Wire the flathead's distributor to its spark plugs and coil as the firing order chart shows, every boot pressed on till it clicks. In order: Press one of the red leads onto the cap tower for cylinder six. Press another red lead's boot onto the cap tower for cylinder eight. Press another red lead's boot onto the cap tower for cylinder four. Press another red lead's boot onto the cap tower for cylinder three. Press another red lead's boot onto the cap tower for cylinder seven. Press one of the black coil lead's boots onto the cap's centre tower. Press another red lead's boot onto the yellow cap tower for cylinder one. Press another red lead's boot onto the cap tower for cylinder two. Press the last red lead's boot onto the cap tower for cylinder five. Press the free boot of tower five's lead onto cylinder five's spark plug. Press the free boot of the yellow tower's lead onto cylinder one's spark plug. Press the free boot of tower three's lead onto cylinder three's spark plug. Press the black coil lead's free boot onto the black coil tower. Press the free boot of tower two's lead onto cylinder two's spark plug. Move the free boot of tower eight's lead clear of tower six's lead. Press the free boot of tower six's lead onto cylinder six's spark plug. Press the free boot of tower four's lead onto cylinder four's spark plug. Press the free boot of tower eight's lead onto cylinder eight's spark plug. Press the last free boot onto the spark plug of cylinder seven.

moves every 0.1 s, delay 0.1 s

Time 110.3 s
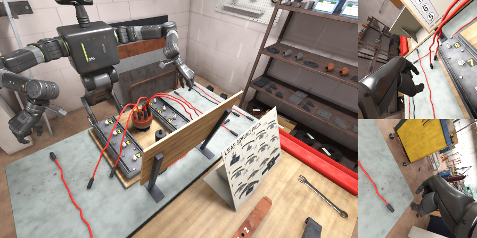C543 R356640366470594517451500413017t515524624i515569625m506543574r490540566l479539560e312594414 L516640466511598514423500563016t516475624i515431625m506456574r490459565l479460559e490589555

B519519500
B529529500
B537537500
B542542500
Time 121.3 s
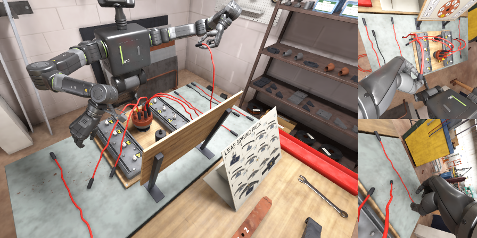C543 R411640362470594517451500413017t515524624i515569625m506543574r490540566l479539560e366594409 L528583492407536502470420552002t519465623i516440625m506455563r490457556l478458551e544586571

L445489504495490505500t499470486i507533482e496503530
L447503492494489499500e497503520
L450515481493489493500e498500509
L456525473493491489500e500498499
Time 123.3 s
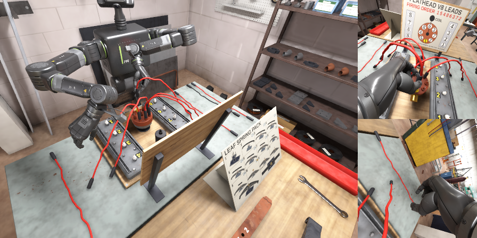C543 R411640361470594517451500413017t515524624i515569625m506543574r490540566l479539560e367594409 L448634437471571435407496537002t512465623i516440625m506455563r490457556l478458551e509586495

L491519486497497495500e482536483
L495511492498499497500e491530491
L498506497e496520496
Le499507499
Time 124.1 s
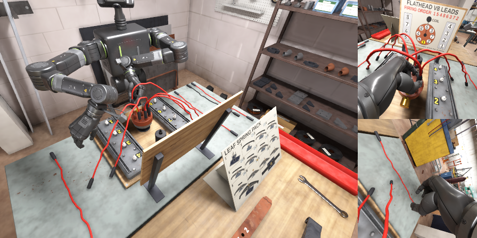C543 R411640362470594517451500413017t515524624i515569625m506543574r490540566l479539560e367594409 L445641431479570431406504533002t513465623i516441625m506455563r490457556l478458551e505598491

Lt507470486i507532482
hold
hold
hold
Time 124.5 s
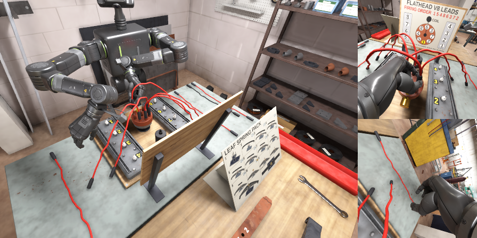C543 R411640362470594517451500413017t515524624i515569625m506543574r490540566l479539560e367594409 L445641431479570431406504534002t514465623i516441624m506455563r490457556l478458551e505598491

hold
hold
hold
hold
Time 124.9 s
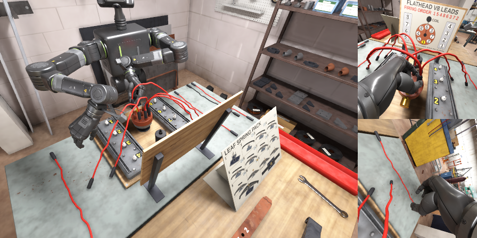C543 R411640362470594517451500413017t515524624i515569625m506543574r490540566l479539560e367594409 L445641431479570431406504534002t515465623i516441624m506455563r490457556l478458551e505598491

hold
hold
hold
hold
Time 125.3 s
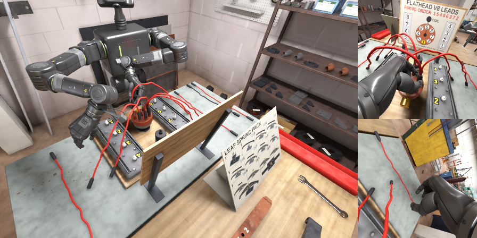C543 R411640362470594517451500413017t515524624i515569625m506543574r490540566l479539560e367594409 L445641431479570431406504534002t515465623i516441624m506455563r490457556l478458551e505598491

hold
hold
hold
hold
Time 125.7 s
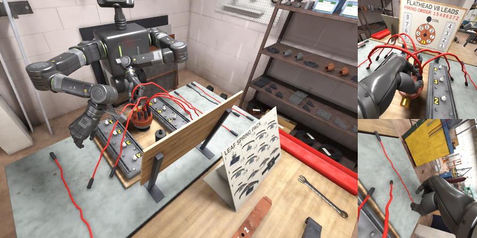C543 R411640362470594517451500413017t515524624i515569625m506543574r490540566l479539560e367594409 L445641431479570431406504534002t516465623i516441624m506455563r490457556l478458551e505598491

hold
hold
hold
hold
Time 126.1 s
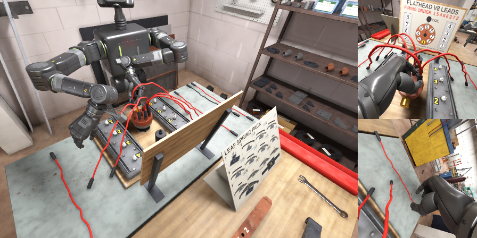C543 R411640362470594517451500413017t515524624i515569625m506543574r490540566l479539560e367594409 L445641431479570431406504534002t516465623i516441624m506455563r490457556l478458551e505598491

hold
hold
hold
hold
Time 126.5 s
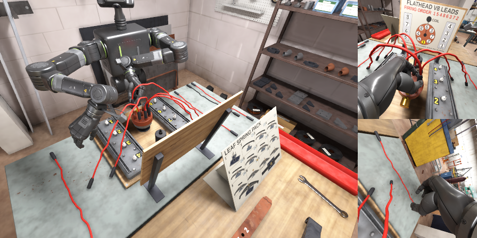C543 R411640362470594517451500413017t515524624i515569625m506543574r490540566l479539560e367594409 L445641431479570431406504534002t516465623i516441624m506455563r490457556l478458551e505598491

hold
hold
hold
L501502495501499499500e497509498
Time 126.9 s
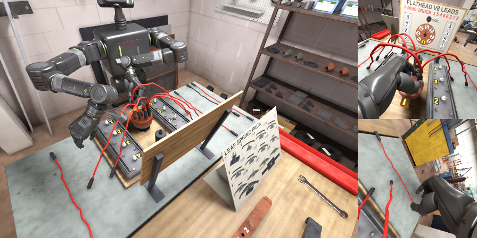C543 R411640362470594517451500413017t515524624i515569625m506543574r490540566l479539560e367594409 L445641431479570431406504534002t516465623i516441624m506455563r490457556l478458551e505598491

L503504488503499499500e500517499
L504506484504500499500e498522499
L504506485504500499500e500521500
L502507491e499518500
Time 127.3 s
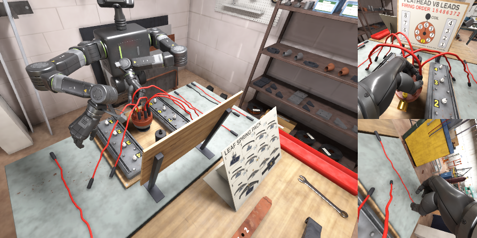C543 R411640362470594517451500413017t515524624i515569625m506543574r490540566l479539560e367594409 L446644425480573435406504533002t517465623i516441624m506455563r490457556l478458551e504605491

L501507498e498516500
L500507501e499515501
L500507502e499515501
L500507502e498514501
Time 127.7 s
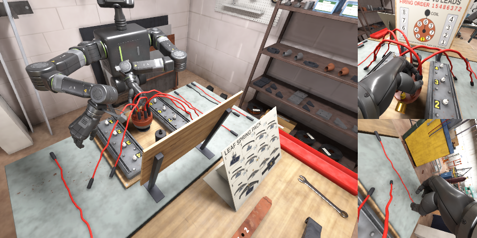C543 R411640362470594517451500413017t515524624i515569625m506543574r490540566l479539560e367594409 L446648424480574436406504533002t517465623i516441624m506455563r490457556l478458551e504612491

L499509502e497515501
L499509501e497514501
L499509502e497514501
L499507502e498510501
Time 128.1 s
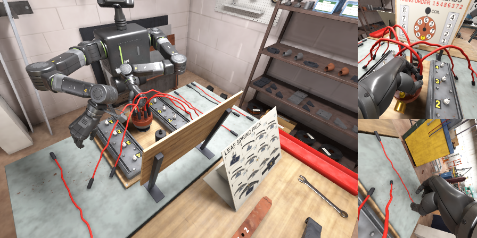C543 R411640362470594517451500413017t515524624i515569625m506543574r490540566l479539560e367594409 L446651424481574435406504533002t517465623i516441624m506455563r490457556l478458551e504617492

hold
hold
hold
Lt502469485
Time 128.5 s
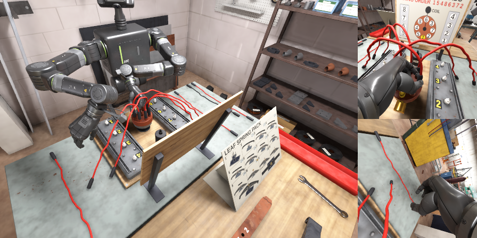C543 R411640362470594517451500413017t515524624i515569625m506543574r490540566l479539560e367594409 L446651424481573435406504533002t517465623i516441624m506455563r490457556l478458551e504618492

L499503502
L498506502e498508501
L498509502e498513502
L498512503e497516502
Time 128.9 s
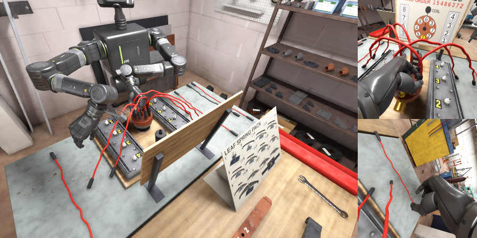C543 R411640362470594517451500413017t515524624i515569625m506543574r490540566l479539560e367594409 L446652424481573434406505533002t517465623i516441624m506455563r490457556l478458551e503620493

L498514502e497515502
L498511502e498510502
Lt502468484i506530484
hold
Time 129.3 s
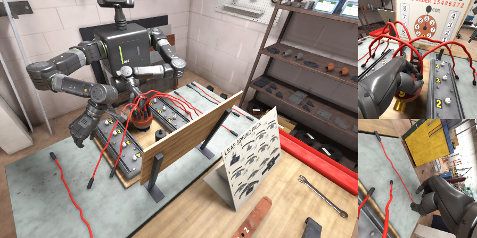C543 R411640362470594517451500413017t515524624i515569625m506543574r490540566l479539560e367594409 L446653424481573434406505533002t518465623i516441624m506455563r490457556l478458551e503623493

L498508502
L499502501e498505500
L500497501e498506501
L500496501e499508502
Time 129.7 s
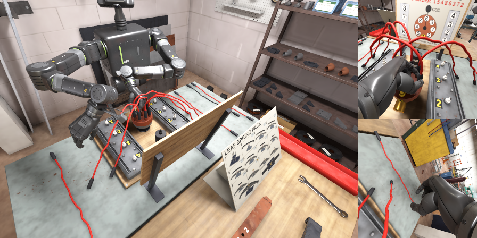C543 R411640362470594517451500413017t515524624i515569625m506543574r490540566l479539560e367595409 L446653424481574435406504533002t518465623i516440624m506455563r490457556l478458551e503625493

L500496502e499507502
hold
hold
L499497502
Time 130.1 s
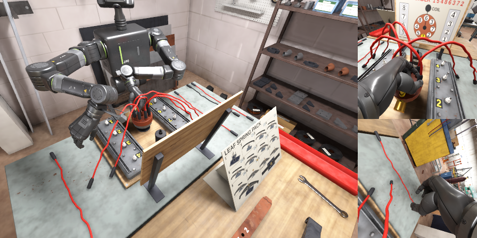C543 R411640362470594517451500413017t515524624i515569625m506543574r490540566l479539560e367594409 L446653424481574436406504533002t517465623i516440624m506455563r490457556l478458551e503627494

hold
Lt502479491i504521491
L500498502t501495498i501505498
L500499502t500501500i499500500
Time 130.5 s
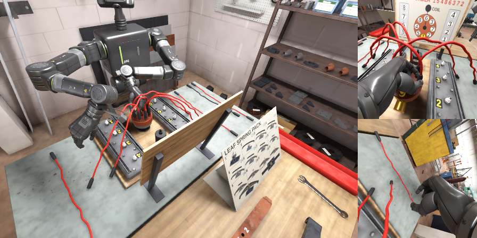C543 R411640362470594517451500413017t515524624i515569625m506543574r490540566l479539560e367594409 L446653424481574436406504533003t517465623i518439625m506455563r490457556l478458551e502627494

Lt500501500i499499500
Lt500502500i499499500
Lt500502500i499499500
Lt500504500i499497500
Li500497499
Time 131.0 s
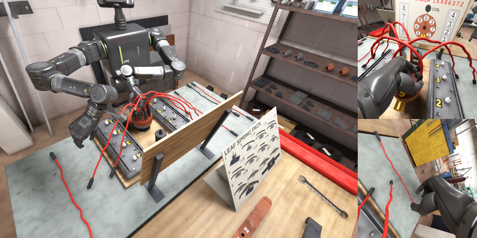C543 R411640362470594517451500413017t515524624i515569625m506543574r490540566l479539560e367594409 L446653424480574435406504533007t517468623i515437625m506455563r490457556l478458551e503627494

Lt500504500m500500502r500501501l500501501
Li500499500r500501502
Lt499502501m500502507r500502506l501502505
Ll501501505
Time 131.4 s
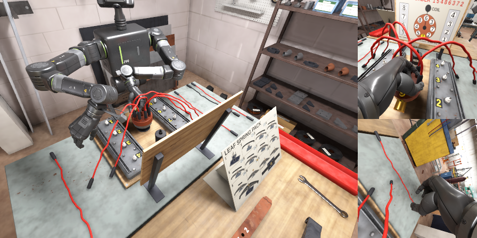C543 R411640362470594517451500413017t515524624i515569625m506543574r490540566l479539560e367594409 L446653424480574435406504533012t516472623i516434624m506455564r490458557l478459552e503627494

L501497504i499499501m500501505
L503489511r500500502
L509480519501499500500t500502500i500498500m500500502r500500502l500500502
L521477528503498500500i500498500m500500502r500500502e520486507
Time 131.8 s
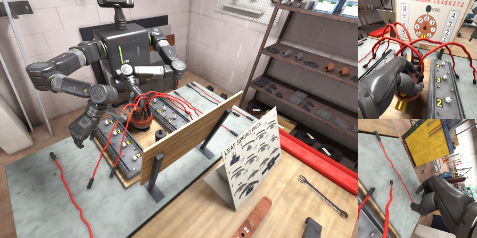C543 R411640362470594517451500413017t515524624i515569625m506543574r490540566l479539560e367594409 L447650426480574435406504533013t516473624i515433626m507457570r490459562l479460556e505626495

L532480533506497500500t499502500m500500502r500500502l500500502e529477512
L542484534509495500500m500500502r500500502e534478518
L547486534510494500500m500500503e535475522
L550488535511493500500i499496500m500499502l501500501e537466526
